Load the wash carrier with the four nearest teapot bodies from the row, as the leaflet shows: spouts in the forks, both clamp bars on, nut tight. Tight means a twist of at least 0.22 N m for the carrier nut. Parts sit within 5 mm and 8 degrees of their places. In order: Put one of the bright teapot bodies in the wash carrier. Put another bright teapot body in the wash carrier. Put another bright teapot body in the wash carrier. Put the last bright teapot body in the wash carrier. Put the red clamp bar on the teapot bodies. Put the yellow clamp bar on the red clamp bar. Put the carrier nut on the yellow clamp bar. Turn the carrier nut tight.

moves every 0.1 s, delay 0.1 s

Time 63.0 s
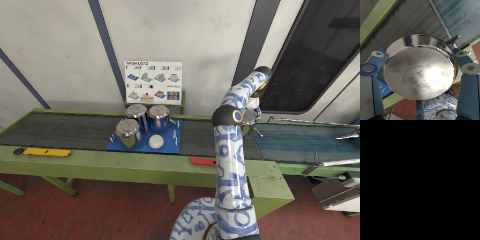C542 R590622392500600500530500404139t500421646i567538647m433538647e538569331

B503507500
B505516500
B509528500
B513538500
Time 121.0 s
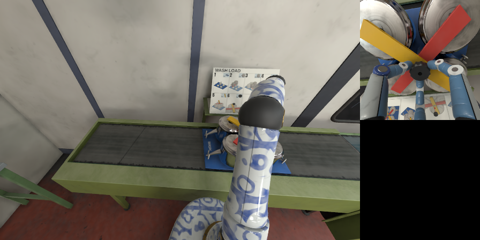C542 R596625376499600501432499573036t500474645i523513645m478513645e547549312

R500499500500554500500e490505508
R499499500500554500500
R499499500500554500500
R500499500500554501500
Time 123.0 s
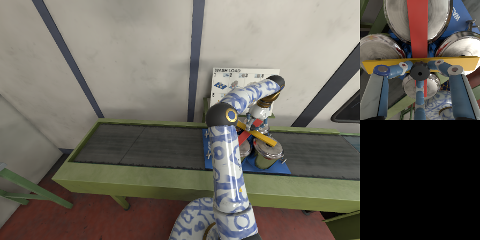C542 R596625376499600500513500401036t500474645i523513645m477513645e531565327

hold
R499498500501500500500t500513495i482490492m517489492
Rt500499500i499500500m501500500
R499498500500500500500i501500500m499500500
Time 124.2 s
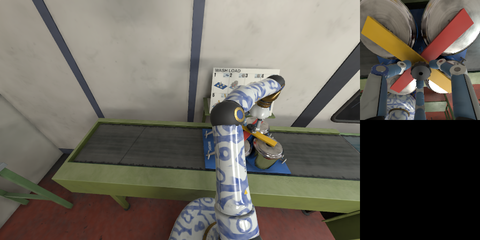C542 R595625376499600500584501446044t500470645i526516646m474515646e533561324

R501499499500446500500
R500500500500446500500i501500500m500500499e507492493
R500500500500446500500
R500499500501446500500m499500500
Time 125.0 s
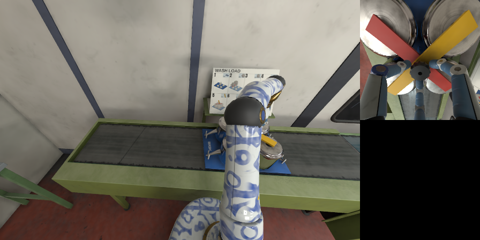C542 R595625376499600500549500587045t500470645i527515646m473515646e541553317

R500499499500446500500i501501501
R501499500500446500500i501501500m499501500
R500500500500446500500t500499500e507497495
R500500500500445499500
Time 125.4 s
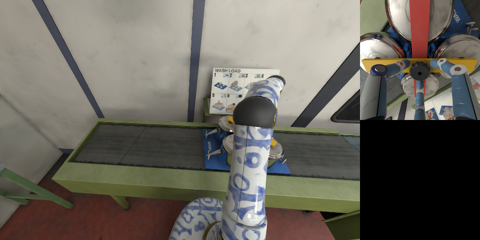C542 R596625376499600500471499596049t500468646i528516646m472516646e545550314

R500500500500446499500
R500500500500446500500
R500499500500446500500
R500500500500446500500
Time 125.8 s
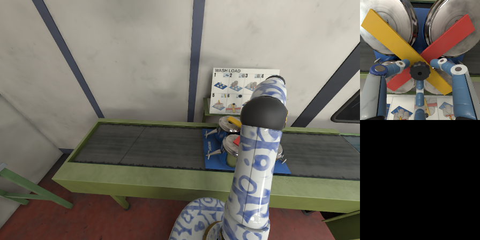C542 R595625376499600500410499544050t500467646i528517646m471517646e548549311

R500500500500446500500e506499496
R500500500501446500500
R500499500501447500500t500502500i498499500m502499500
R500499500500455500500t500503499i497498499m504498499
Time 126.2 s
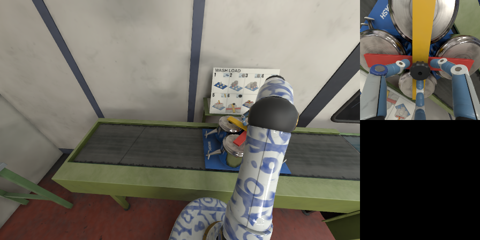C542 R595625376499600501406499465050t500467646i528517646m471517646e552548309

R500500500500466500500t500511497i487492495m514492495
R500501500500482500500t500503500i497498500m503498500
R500500499500498500500t500502501i503501501m497502501
R500500500500515500500t500507498i490493497m510495497
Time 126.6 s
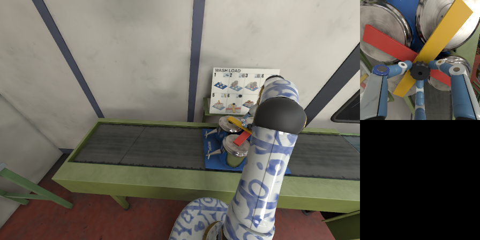C542 R596625376499600500428499431040t500472646i524515645m476513645e555547308

R500500500500528500500t500518492i476486487m525486487
R500500500500540500500t500527486i466481478m534480478
R500499500500550500500m532481479e490502506
R500499500500554500500t500525487i468482479
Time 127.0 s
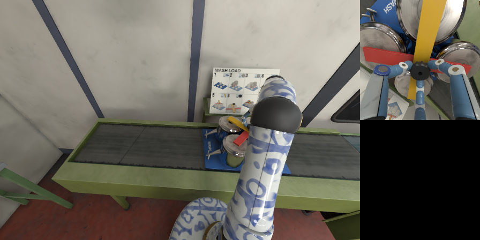C542 R596625376499600501404499471036t500474645i523513645m478513645e553547308

R500499500500554500500
R500499500500554501500
R500499500500554501500
R499499500500554500500e489504507
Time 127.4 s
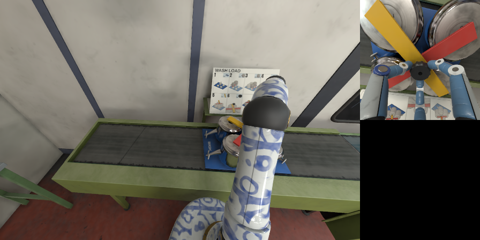C542 R596625376499600501413499550036t500474645i523513645m478513645e549548311

R499499500499554500500
R499499500500554500500
R499499500500554501500
R499499500500554501500
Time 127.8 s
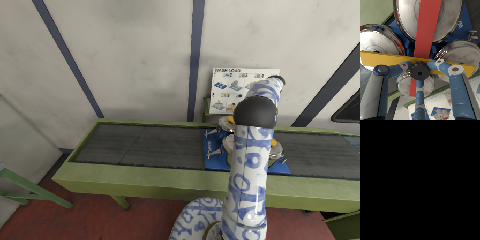C542 R596625376499600501476499597036t500474645i523513645m478513645e545550313

R499499500500554500500e489506508
R499498500500554500500
R499498500500554501500
R499499500500554501500
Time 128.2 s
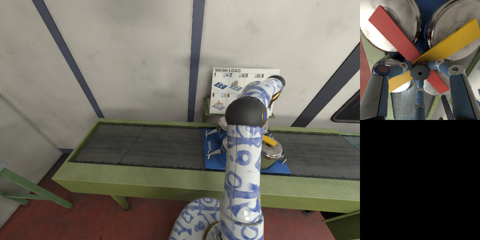C542 R596625376499600500554500584036t500474645i523513645m478512645e541552317

R499498501500554500500e490508509
R499498501500554500500
R499498501500554500500
R499498500500554500500
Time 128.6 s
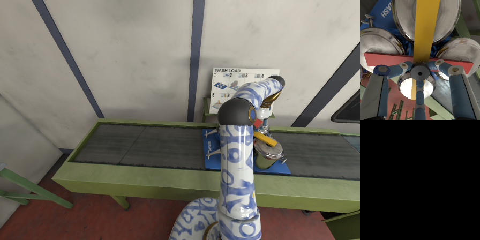C542 R596625376499600500598501519036t500474645i523513645m477513645e537556320

R499498501500554500500e491510509
R499498501501554500500
R499498501501554500500
R499498500500554500500e493512508
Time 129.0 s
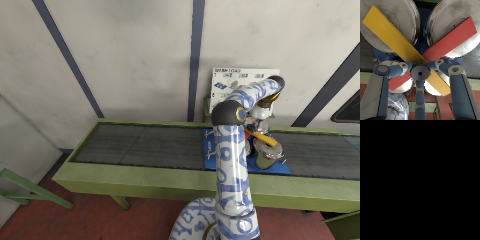C542 R596625376499600500582501442036t500475645i523513645m478513645e534560324

R499498501500552500500
R499498501500545500500
R499498500501535500500
R499498500500520500500
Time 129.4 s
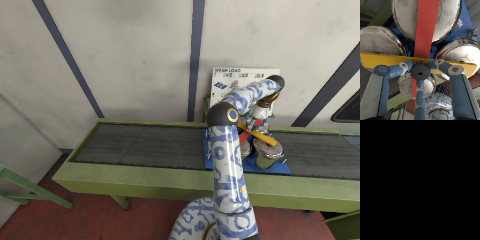C542 R595625376499600500524500403036t500475645i523513645m478513645e531564327

Rt500524488m530480479
hold
hold
R499498500501500500500t500513495i482490492m517489492
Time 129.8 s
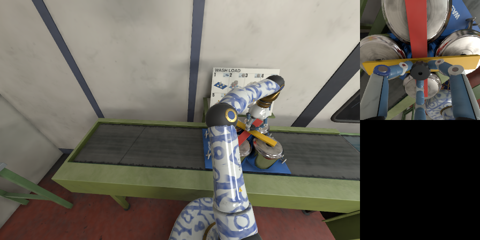C542 R595625376499600500512500401036t500474645i523513645m478513645e531565327

R499498500501501500500t500501500i499500500m501500500
R499498500500500500500t500499500i501500500m500501500
R500499500500496500500t500499500i501500500m499501500
R500499500500485500500t500498499i500500499m498500499e501499500
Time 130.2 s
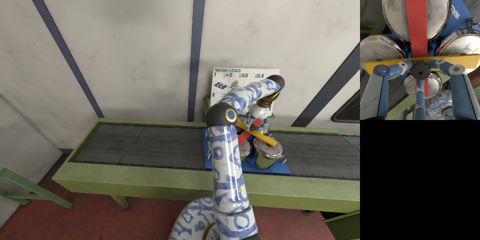C542 R595625376499600500512500401040t500473645i526515646m477515646e531565327

R500499500500473500500i500500499
R500500500500460500500m499500500
R501500499500450500500
R501500500500446500500e507490493
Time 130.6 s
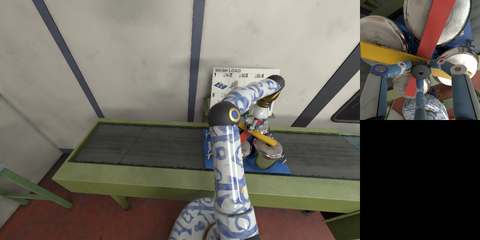C542 R595625376499600500556501417043t500471645i527515645m475514645e532563326

R500500500500446500500t500499501m499501500
R500500500500446500500t500498501i501500500m498501500
R501499500500446500500i501501501m499502500
R500499500500446500500e507492493
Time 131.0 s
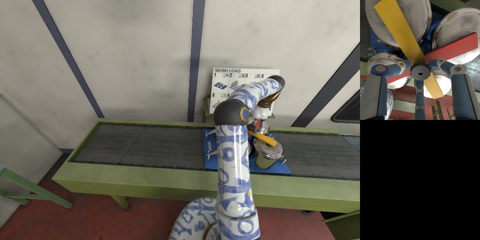C542 R596625376499600500599501484045t500470645i527515645m473515646e535558323

R500500500500446500500t500498501i501501501m499501501
R500500500501446500500m498500501
R501499499501445500500t500498501
R500499500500445500500i501501500m499500500e508494493
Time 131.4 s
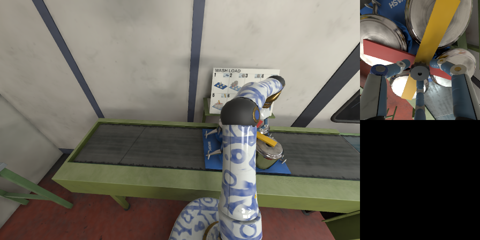C542 R596625376499600501580500560049t500468646i528516646m472516646e539555319

R500500500500446500500
R500500500500446500500
R501500499500446499500
R500499500500446499500
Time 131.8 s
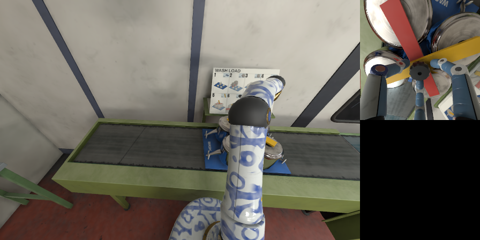C542 R596625376499600500510500599050t500467647i529517646m471516646e543552316

R500500500500446500500e507497495
R500500500500446500500
R500500500500446500500
R500499500500446500500
